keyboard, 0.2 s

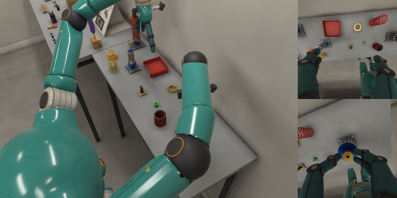R 101 685 528, 0 100 0, 22 0 -97, 30, tips 0 -24 146, 12 23 147, -12 23 146. L -47 552 818, 0 100 0, 34 0 -94, 126, tips 0 75 145, 12 -74 147, -12 -74 147. Base. Camera 826, -5 75 66, 100 7 0

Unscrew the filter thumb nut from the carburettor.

R> x1
